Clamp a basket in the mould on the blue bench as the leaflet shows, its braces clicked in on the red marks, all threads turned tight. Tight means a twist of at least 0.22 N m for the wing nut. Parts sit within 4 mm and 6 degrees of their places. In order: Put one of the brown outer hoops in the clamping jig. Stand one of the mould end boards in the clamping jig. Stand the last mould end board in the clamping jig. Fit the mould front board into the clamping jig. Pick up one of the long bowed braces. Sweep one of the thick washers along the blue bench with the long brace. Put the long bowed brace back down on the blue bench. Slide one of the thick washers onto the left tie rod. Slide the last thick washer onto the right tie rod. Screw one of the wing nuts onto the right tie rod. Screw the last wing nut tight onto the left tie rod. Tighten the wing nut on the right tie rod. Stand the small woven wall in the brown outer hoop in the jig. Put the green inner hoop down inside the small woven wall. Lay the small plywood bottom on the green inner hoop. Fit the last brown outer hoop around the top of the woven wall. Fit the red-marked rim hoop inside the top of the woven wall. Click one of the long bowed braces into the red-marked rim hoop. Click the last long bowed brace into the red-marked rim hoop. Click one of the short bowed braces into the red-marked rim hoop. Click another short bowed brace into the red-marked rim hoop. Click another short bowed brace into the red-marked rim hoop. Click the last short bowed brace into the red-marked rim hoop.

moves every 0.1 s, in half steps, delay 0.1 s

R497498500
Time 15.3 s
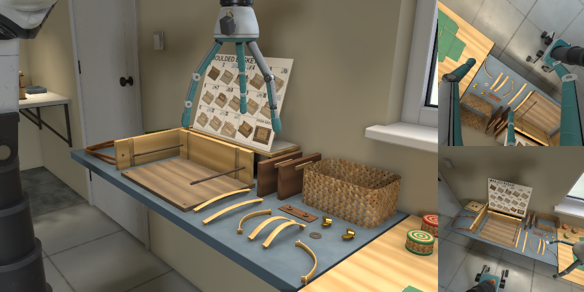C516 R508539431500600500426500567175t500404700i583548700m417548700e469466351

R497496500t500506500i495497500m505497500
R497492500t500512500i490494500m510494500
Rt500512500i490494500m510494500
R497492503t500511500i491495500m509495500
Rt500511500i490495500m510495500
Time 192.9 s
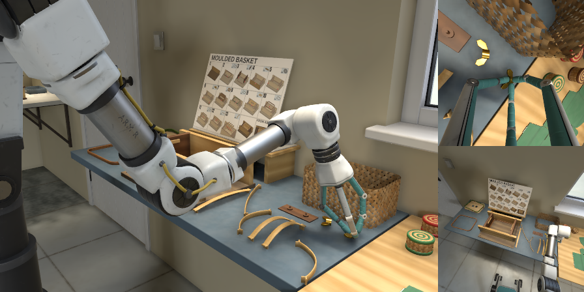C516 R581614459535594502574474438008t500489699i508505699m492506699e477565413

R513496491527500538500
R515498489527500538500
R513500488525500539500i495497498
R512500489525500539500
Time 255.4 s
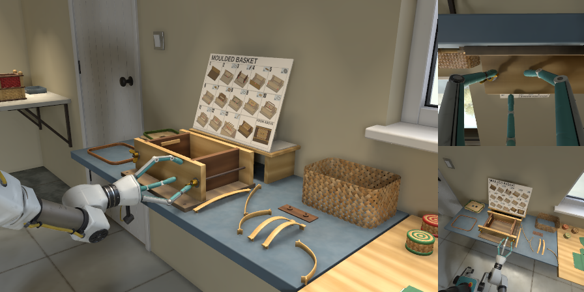C516 R471600512575500566443450565071t500456700i536520700m464521699e390551394

hold
Rt500519497
hold
Rt500520497
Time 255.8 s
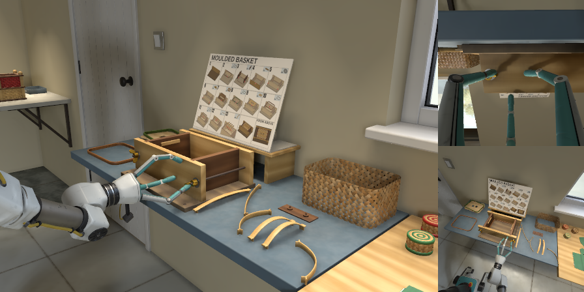C516 R470599513575501566443449565072t500455700i536520700m464521699e390551394

Rt500518497i502502500m498501500
R494492503t500512498i507504500m493504500
R499500496t500505499i512507500m489507500
R491504484t500496500i515508500m486508500
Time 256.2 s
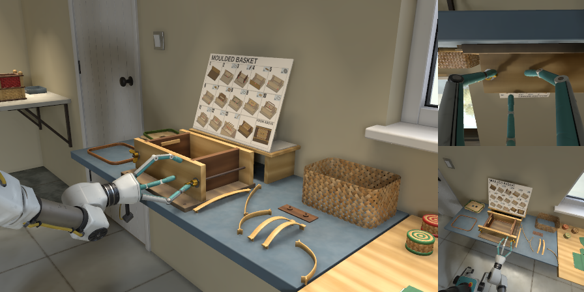C516 R470599513575500566443449565075t500456699i538522700m462522700e390551394

R476504471t500486501i515509500m485509500
R462482464t500476501i515509500m485509500e486472464
R456446467t500476500i512507500m488507500e482460451
R468408480t500484499e488450449
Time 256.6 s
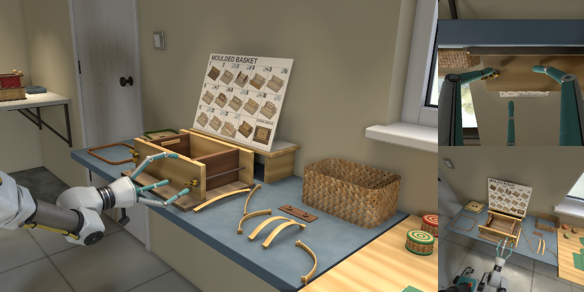C516 R467600509575500566442450565113t500442700i557533700m443533700e390549391

R490382495
R524378511500500500500
R557388524499500501500
R579410530491502508500
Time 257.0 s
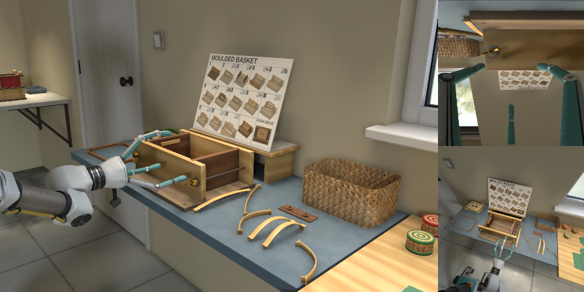C516 R465583507575500566443450565134t500426699i564537700m437537700e389541383

R589430532482504516500
R589446532475502523500e574456513
R588458534462500524500e631398519
R592470532451498523500e667344531
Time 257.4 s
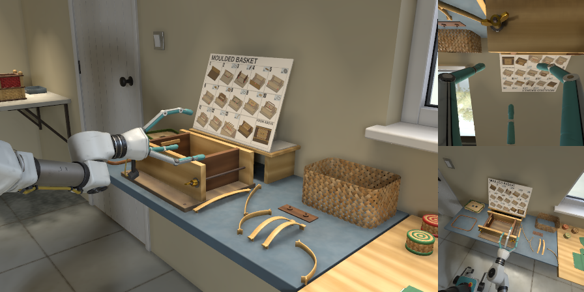C516 R478571511576509565447451569134t500426699i564537700m437537700e396537384

R591482525441496521500e657332544
R584488512438496521500e615362546
R572488502438494521500e575406540
R558488495440490523500e552440539
